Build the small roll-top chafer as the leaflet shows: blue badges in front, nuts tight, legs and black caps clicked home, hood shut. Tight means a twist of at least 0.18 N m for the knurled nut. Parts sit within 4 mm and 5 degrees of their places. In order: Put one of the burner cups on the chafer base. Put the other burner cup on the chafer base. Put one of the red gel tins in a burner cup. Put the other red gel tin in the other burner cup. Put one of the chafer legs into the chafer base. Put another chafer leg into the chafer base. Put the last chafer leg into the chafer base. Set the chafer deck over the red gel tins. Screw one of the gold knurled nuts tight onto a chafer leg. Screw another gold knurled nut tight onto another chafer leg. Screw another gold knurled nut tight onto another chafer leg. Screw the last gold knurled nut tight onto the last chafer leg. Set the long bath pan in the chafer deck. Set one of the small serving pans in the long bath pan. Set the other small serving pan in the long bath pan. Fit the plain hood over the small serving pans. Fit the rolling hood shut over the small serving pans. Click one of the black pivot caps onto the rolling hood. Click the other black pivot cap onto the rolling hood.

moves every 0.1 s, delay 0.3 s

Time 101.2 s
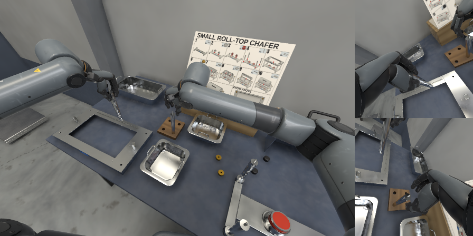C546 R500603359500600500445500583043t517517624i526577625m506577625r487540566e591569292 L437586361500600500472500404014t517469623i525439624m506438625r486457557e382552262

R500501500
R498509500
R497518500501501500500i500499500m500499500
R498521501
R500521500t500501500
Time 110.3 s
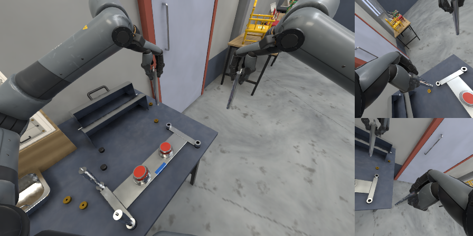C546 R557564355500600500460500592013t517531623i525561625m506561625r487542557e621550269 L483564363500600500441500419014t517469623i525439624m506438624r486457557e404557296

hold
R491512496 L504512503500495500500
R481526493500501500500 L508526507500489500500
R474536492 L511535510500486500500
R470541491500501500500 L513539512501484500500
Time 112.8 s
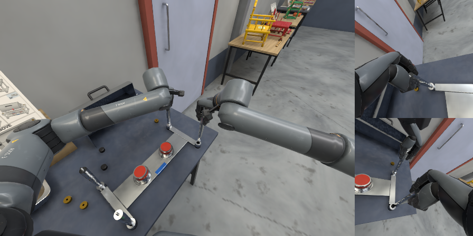C546 R531607346500600500463500593013t517531623i525561625m506561625r487542557e615571272 L493609373500600500486500401014t516469623i525440624m506439624r486457557e415576299

L500500499
L500502499
L500504500
L500505500
L500506499
L500506499
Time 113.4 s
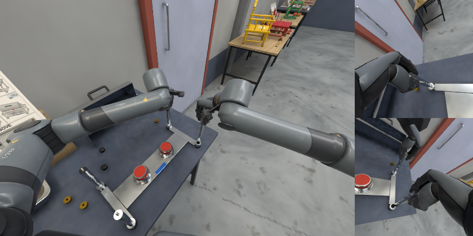C546 R531607346500600500463500593013t517531623i525561625m506561625r487542557e615571272 L493610373500600500486500401014t516469623i525440624m506438624r486457557e415577298

L500505500
L500504500
L500506499
L500508499
L500511500
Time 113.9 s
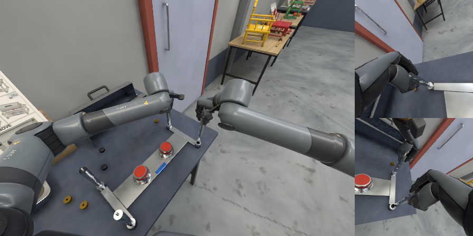C546 R531607346500600500463500593013t517531623i525561625m506561625r487542557e615571272 L493613373500600500486500401014t516469623i525440624m506438624r486457557e415578298

L499513500
L499513499
Rm500486493r500501500 Lt504473489m500514494
hold
hold
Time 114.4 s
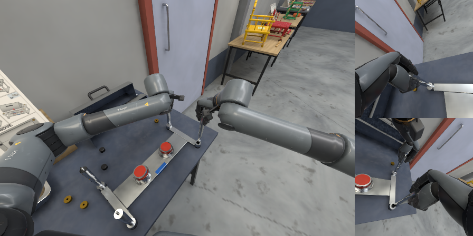C545 R531607346500600500463500593013t517531623i525561625m506561625r487542557e615571273 L494613373500600501486501401013t516469623i525440624m506438624r486457557e415579298

R497505498
R496509495 L500512499
R497509496
R499507499
R500506501
R500505502e501498500
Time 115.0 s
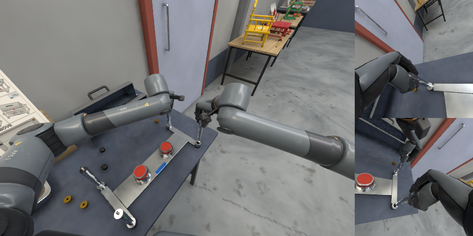C545 R530609345500600500463500593013t517531623i525561625m506561624r486543557e615572273 L494613373500600501486501401013t516469623i525440624m506438624r486457557e415579299

hold
hold
R500501501
hold
hold
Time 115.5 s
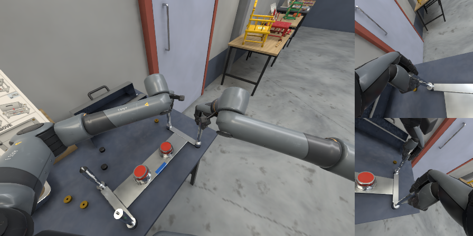C545 R530611344500600500463500593013t517531623i525561625m506561624r486543557e615573272 L494613373500600501486501401013t516469623i525440624m506438624r486457557e415578299

hold
R500501503
R500502504
L499512499
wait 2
R500501502
R500503502
R500506501
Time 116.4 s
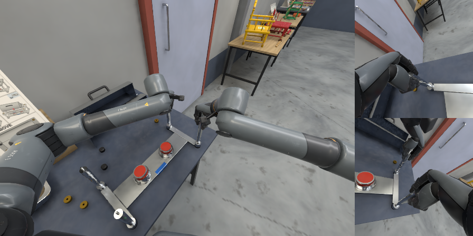C545 R530612345500600500463500593013t517531623i525561625m506561624r486543557e615573272 L494613373500600501486501401013t516469623i525440624m506438624r486457557e415578298

R500507501
R500506502
R499506502
R499506502
R500507501
R500508501
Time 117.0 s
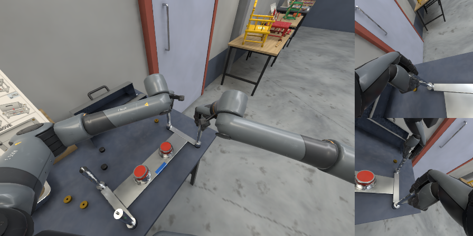C545 R530615345500600500463500593013t517531623i525561625m506561624r486543557e615574272 L494613373500600501486501401013t516469623i525440624m506438624r486457557e415578298

R500510501
R501513501
R501515501
hold
R500502503499500500500 L500502503500500500500
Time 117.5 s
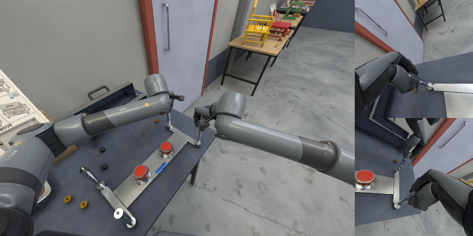C545 R529616345500600501463499593013t517531623i525561625m506561624r486543557e615575272 L494613374500600502486502401013t516468623i525439624m506438624r486457557e415579299

R501502502
hold
L501503500499500500500
hold
hold
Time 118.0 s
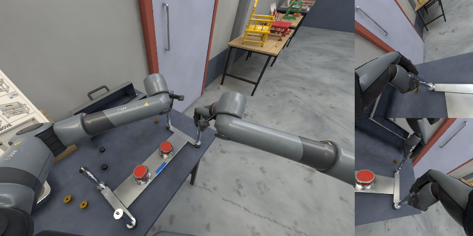C546 R530615345500600500463499593013t517530623i525560625m506560624r486543557e615575272 L493613374500600502486502401013t516468623i525439624m506438624r486457557e415578298

L500501501500500500500
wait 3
R501501501
Rt502520493i499490496m500492496
R501501501t501507498i500496499m500497499
Rt500499500i500501500m500501500 Lt504475490i499513495
R501498501t500499500i500501500m500501500
R501495501
R501491501t500501500i500501500m500501500
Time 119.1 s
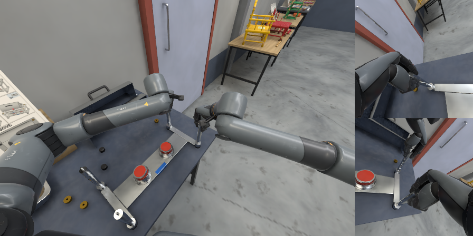C546 R530615344500600500463500593015t517529623i525561625m506561624r486543557e615575271 L493613373500600502486502401014t516469623i525439624m506438624r486457557e415578298

R500488501t500499500i500503500m500503500
R500487501t500494499i501509500m500509500r500499504
R500487500t500499499i500503500m500503500r500499505
R500488500t500495500i501506500m500506501r500499505
R500488500t500499500i500502500m500503500r500499505
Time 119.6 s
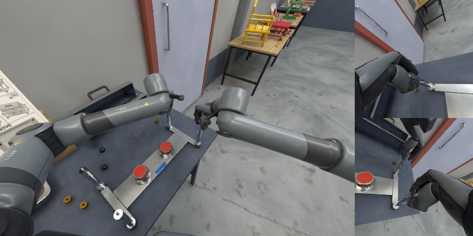C546 R530610345500600501463499593024t517525624i525566625m506565624r486543558e615573272 L493613373500600502486502401014t516469623i525440624m506438624r486457557e415578298

R500486500t500494500i501508500m500509500r500499504
R500482500t500499500i500502500m500503500r500499504
R499473500t500496500i500505500m500505500
R500463500t500497500
R500455501
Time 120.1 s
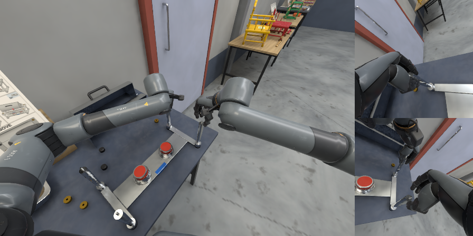C546 R530603345500600501463499593037t517520623i526574625m506574625r487541565e615570273 L493613373500600502486502401014t516469623i525440624m506438624r486457557e415578298

R500451501
R500449500e495474510
R500450500e494473510 L500500501
R500455500 L501494500
R500465500 L501489500t503480493i499510496m500511495
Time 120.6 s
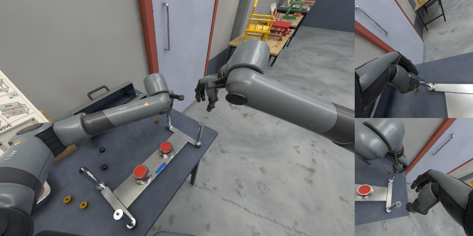C546 R530580345500600501463499593043t517517623i526577625m506577625r487540567e614561277 L493613373500600502486502401014t516469623i525440624m506438624r486457557e415578298

R500480500 L502488500t501493498i500503499m500504498
Lt499500500i500499500m500499500
R500499498 Lt500500499
R500500499 Lt500501500i500498500m500499500
Li500499500
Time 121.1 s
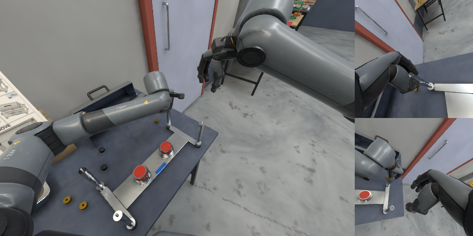C546 R530562345500600500463500593043t517517623i526577625m506577625r487540567e612551280 L494611373500600501486501401016t516471623i525439624m506437625r486457557e415577298

L499500500t500503500i500497500m500497499
L499496500i500497500
L500491500i500497500
L500488500t500503500i501494500m500496500r500502504
L500486499r500501505
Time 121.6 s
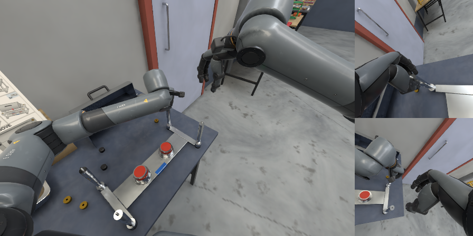C546 R530562345500600500463500593043t517517623i526577625m506577625r487540567e612551280 L494609373500600502486502401021t516473623i525436624m506434624r486457557e415577298

L500485499t501505501i501494501m500495501r500501505
L500485500r500501505
L500485500t501506500i501494500m500495500r500501504
L499483499499501500500t500502500i500498500m500498500r500501504
L495475496499506500500t500504500i500496500m500497500
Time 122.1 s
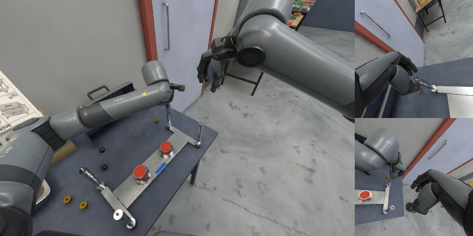C546 R530562345500600500463500593043t517517623i526577625m506577625r487540567e612551280 L494602373500600502486502401033t516478623i526429625m506428625r487459562e415575299

L491467493500511500500t500502500i500498500m500498500
L488460490500515500500
L486455488500517500500e483477494
L486454487499518500500
L486454488499518500500
